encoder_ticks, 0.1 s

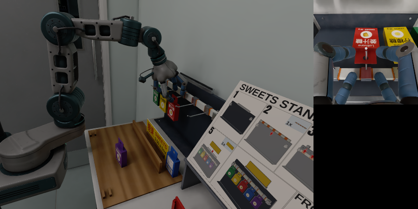R joints -26 44 -3 103 -12 52 -50, 631 -14 1116, 48 -2 -88, 64 69 34, 60, tips 0 -40 157, 40 0 157, 0 39 157, -39 0 158. Torso joints 580. Base. Camera 223 -620 1400, 43 79 -43, 89 -45 7
1752,2553,2009,3217,1908,2642,1482,60,0,-40,157,40,0,157,0,39,157,-39,0,158,580,0,0,2048

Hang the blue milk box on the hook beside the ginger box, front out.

1755,2550,2010,3208,1904,2652,1485,60,0,-40,157,40,0,157,0,40,157,-40,0,158,580,0,0,2048
